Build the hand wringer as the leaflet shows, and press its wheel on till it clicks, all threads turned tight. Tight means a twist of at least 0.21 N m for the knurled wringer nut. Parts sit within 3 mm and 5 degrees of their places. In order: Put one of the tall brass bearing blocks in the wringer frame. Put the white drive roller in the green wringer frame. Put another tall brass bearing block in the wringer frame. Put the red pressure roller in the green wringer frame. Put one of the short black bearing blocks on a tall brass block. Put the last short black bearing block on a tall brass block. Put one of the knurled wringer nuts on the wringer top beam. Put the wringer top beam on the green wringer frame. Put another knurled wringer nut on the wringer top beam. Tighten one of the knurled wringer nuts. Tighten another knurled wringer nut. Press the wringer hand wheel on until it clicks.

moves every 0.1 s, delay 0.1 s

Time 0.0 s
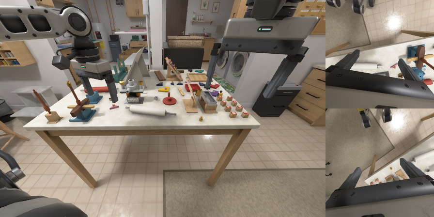C536 R543529309500600500409500542110e587485253 L446551340500600500409500542110e393501290 E524536

hold
R500498500 L500498500
R500494500e500494500 L500494500e500494500
R500488500e500487500 L500488500e500487500
R500482500e500481500 L500482500e500482500
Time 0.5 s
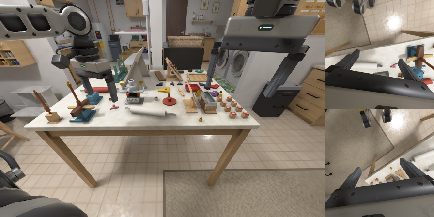C536 R543528309500600500409500542110e587485253 L446551340500600500409500542110e393501290 E524536

R500478500e500479500 L500477500e500479500
R500473500e499477500 L500473500e501476499
R500474500e499478500 L500474500e501476499
R500478500e499479500 L500478500e500478500
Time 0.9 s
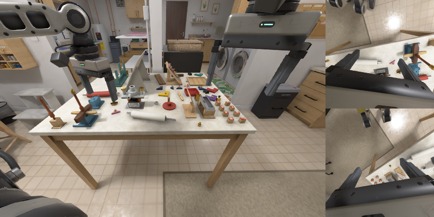C536 R543527309500600500409500542110e587485253 L446549340500600500409500542110e394500290 E524536

R500481500e500480500 L500482500e500481500
R500481500e500480500 L500481500e500481500
R500481500e501480500 L500481500e500481500
R500480500e501480500 L500480500e500480500
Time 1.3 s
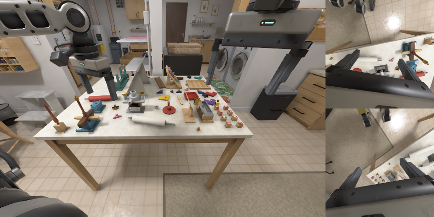C536 R543527309500600500409500542110e587485253 L446549340500600500409500542110e394501290 E524536

R500480500e500480500 L500480500e500480500
R500480500e500480500 L500480500e500480500
R500480500e500480500 L500480500e500480500
R500481500e500480500 L500481500e500480500
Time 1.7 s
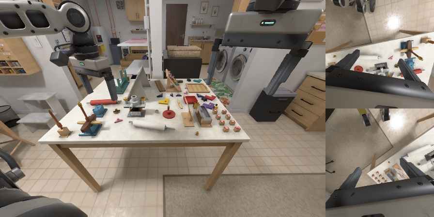C536 R543527309500600500409500542110e587485253 L446549340500600500409500542110e394501290 E524536

R500481500e500480500 L500481500e500480500
R500481500e500480500 L500480500e500480500
R500481500e500480500 L500480500e500480500
R500482500e501481500 L500482500e499481500
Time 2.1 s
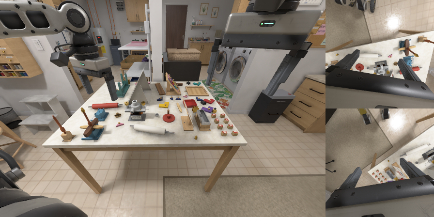C536 R543527309500600500409500542110e587485253 L446549340500600500409500542110e394500290 E524536

R500486500e502482501 L500487500e499483501
R500492500e502489501 L500493500e499490501
Re500496500
hold
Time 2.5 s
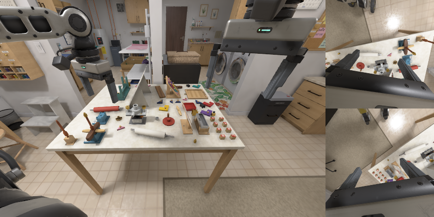C536 R543529309500600500409500542110e587486253 L446552340500600500409500542110e393502290 E524536

L500499500
hold
hold
E493504
E472517
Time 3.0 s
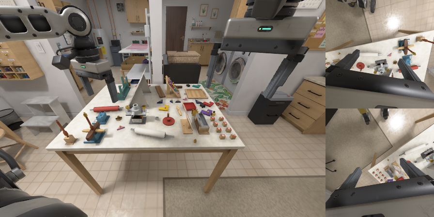C536 R543529309500600500409500542110e587485253 L446551340500600500409500542110e393501290 E524536

E445533
E427544
E428542
E451529
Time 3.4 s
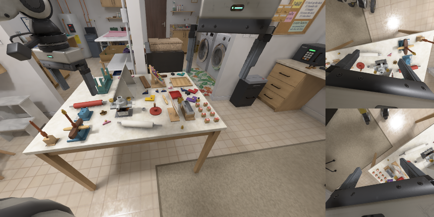C543 R524526318500600500402500521110e580483273 L422548326500600500402500521110e382499267 E511544

hold
hold
hold
hold
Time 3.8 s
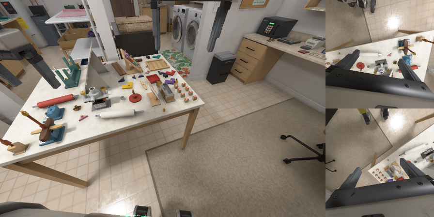C548 R513524321500600500400500508110e573481284 L411547317500600500400500508110e379497252 E504548

hold
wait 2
B506500495
B517500487
B530499478
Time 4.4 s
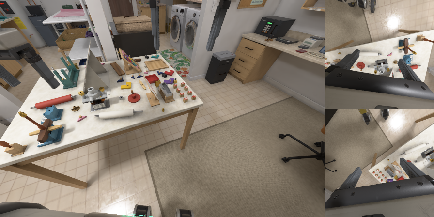C548 R512524321500600500400500508110e574481285 L411547317500600500400500508110e379497253 E504548

L501501504 B541499469
B551498462
B558498457
R501501501 B562498454
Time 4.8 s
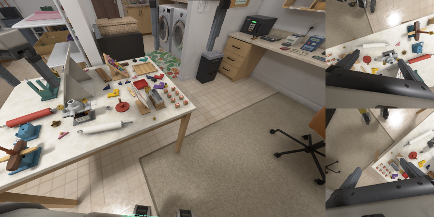C548 R512524321500600500400500508110e574481284 L411547317500600500400500508110e379497253 E504548

B564497451
R501500500 L501500500 B564497451
B562497453
B556498457
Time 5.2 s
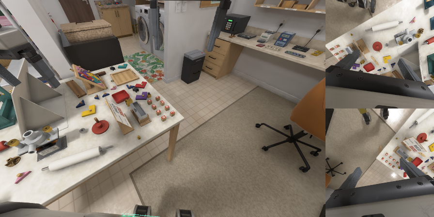C548 R513525321500600500400500508110e574481284 L411547317500600500400500508110e379497252 E504548

B549498463
B540499470
B529499478
B517499487
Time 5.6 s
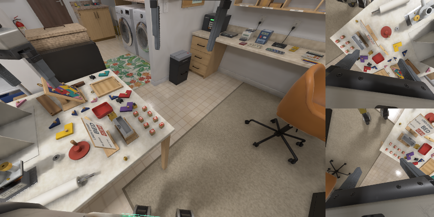C548 R513525321500600500400500508110e574481283 L411547317500600500400500508110e379497252 E504548

R498499498 L499499497
B500500505
R499499498 B499501515
B500501524
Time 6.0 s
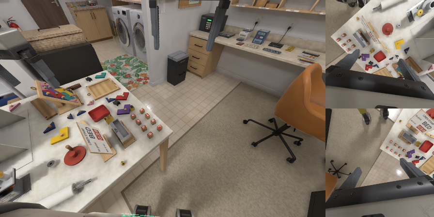C548 R512524321500600500400500508110e573481284 L411547317500600500400500508110e379497253 E504548

L499501501 B501500533
R499500500 L499500500 B501500541
B501500548
R499500500 L499500499 B500500555
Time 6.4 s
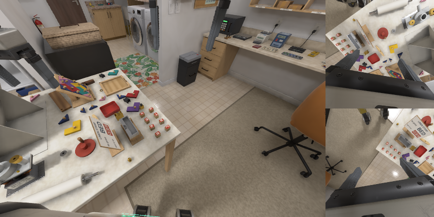C548 R512524321500600500400500508110e573481284 L411547317500600500400500508110e378497252 E504548

B500500562
B500500568
B501500573
L499500500 B501500576
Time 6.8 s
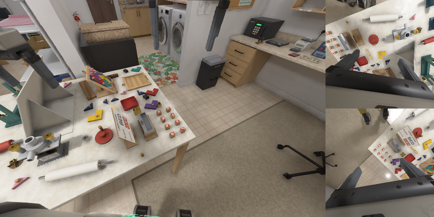C548 R512524321500600500400500508110e573481284 L411547316500600500400500508110e378497252 E504548

R499500500 B500500579
B500500581
B500500582
B501500581
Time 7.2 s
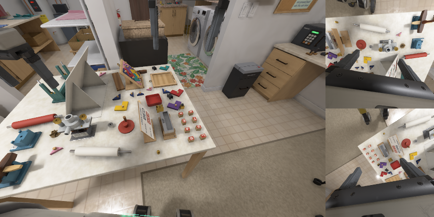C548 R512524321500600500400500508110e573481284 L411547316500600500400500508110e378498252 E504548

B500500580
B500500577
L500500499 B500500574
B501500570
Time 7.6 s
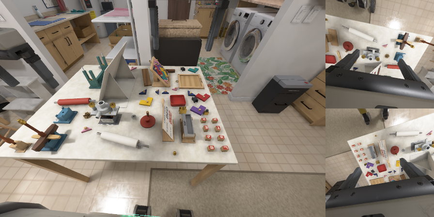C548 R512524321500600500400500508110e573481284 L411547316500600500400500508110e378498252 E504548

B501500565
R501500500 B500500559
B500500552
L501500500 B500500545
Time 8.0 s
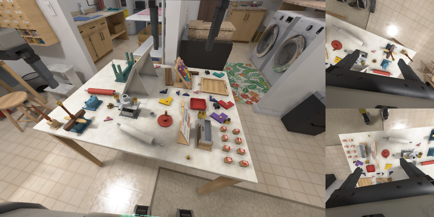C548 R512524321500600500400500508110e573481284 L411547316500600500400500508110e378498252 E504548

L501500501 B500500537
B500500528
R501500500 B500500519
B500500510
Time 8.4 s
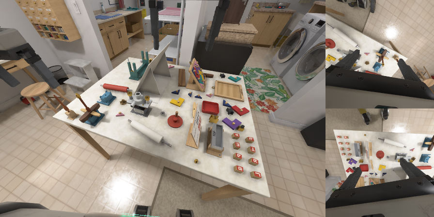C548 R512524321500600500400500508110e573481284 L411547317500600500400500508110e379497252 E504548

L501500501
hold
hold
hold
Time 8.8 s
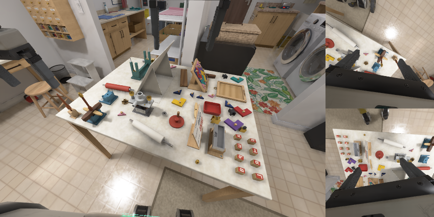C548 R512524321500600500400500508110e573481284 L411547317500600500400500508110e379497252 E504548

R500500500
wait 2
R507508503500505500460
R515518506500512500460
R525532510500521500460
R533542513500527500481
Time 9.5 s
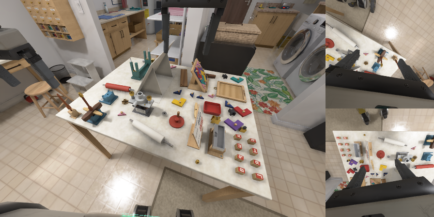C548 R517530323500600500402500520059e579484284 L411547317500600500400500508110e379497252 E504548

R538547515500530500500e527514498
R539547515500531500500e525514497
R538547515500531500500e523516498
R538547516500531500500e520517499
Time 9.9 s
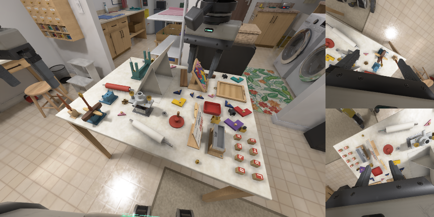C548 R533550329500600500421500561051e590490284 L411547317500600500400500508110e379497252 E504548

R538547516500531500500
R538547515500531500500
R538547515501531500500
R538547515501531500500e516527502
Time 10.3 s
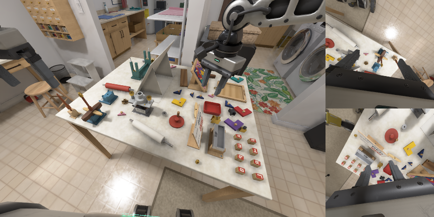C548 R550571336499600500457500590051e597499284 L411547317500600500400500508110e379497252 E504548

R538547515500531500500e514529503
R538547515500531499500e513534503
R538547516500531499500
R536546515500529500500
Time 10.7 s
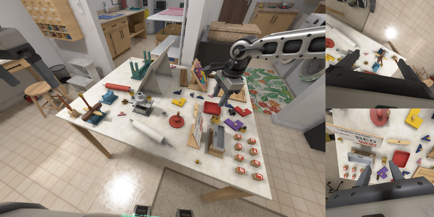C548 R566591342500600500503500600051e602513285 L411547317500600500400500508110e379497252 E504548

R526541510501520500500
R514535505501511500500e502526503
R505524502e501520502
R501514501
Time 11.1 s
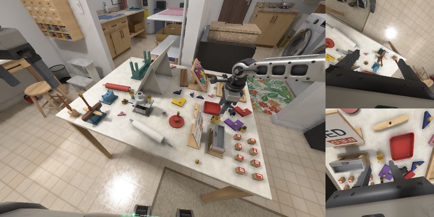C548 R576609346500600500529501596051e603524286 L411547317500600500400500508110e379497252 E504548

R499506501
hold
R500500500500500500500
hold
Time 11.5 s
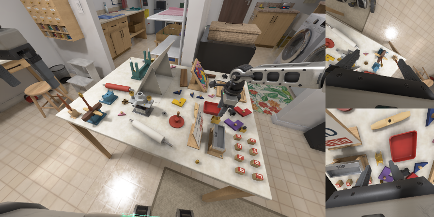C548 R576611346500600500529500596051e603525287 L411547317500600500400500508110e379497252 E504548

hold
L499501500500499500500
L498502499500497499500
L495504498500493497500
L493508498500490496500
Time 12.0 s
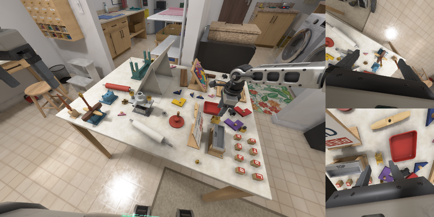C548 R576611346500600500529500596051e603525287 L410548316502600500400502503110e377499251 E504548

L492511498500487495500e493513492
L492514497499484493500e493515491
L494517497499482492500e492521492
L496521497498481491500e491528493
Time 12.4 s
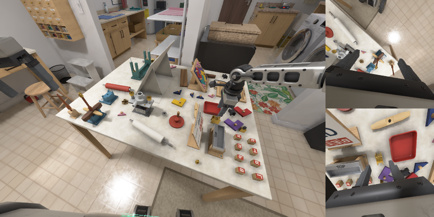C548 R576611346500600500529500596051e603525287 L407554315512599501403512480110e374507248 E504548

L500524498496480490500
L505527500495479488500
L512529502494479488500e495537503
L520531504492480488500e497541508
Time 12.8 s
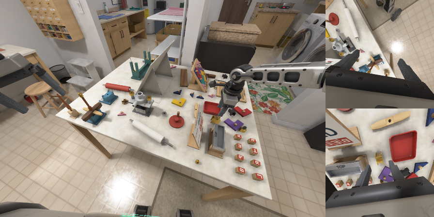C548 R576611346500600500529500596051e603524287 L409565315529596500417525450110e371521247 E504548

L528532506490482488500e500542514
L534532509490484489500e504538519
L540530512491487492500e508534525
L545530512491490494500e511534527
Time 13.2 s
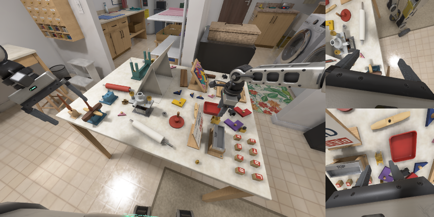C548 R576611346500600500529500596051e603525287 L423579319544590495436527428110e373538255 E504548

L549527512491493496500e515530532
L553524511491495498500e518523536
L555520510492496500500e521517538
L555516508493497502500e523511538
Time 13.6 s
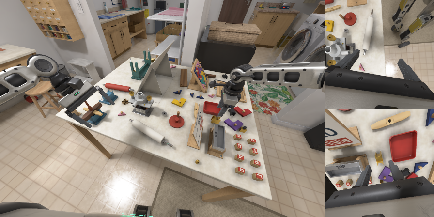C548 R576611346500600500529500596051e603524287 L446590323547587487443518420110e381549270 E504548

L553513505495498504500e525506538
L549511503496499507500e526501537
L544509501498500508500e527497535
L539508500500500509500e526491532
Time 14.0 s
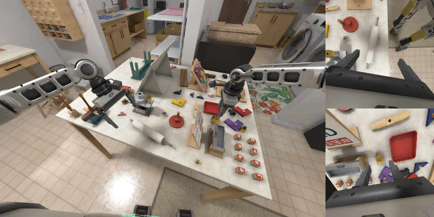C548 R576611346500600500529500596051e603524287 L467595325539590482443508418110e392550287 E504548

L534507499501500509500e525489528
L528505500502500509500e523488524
L522505500502500508500e522487521
L517504500503500508500e519487517
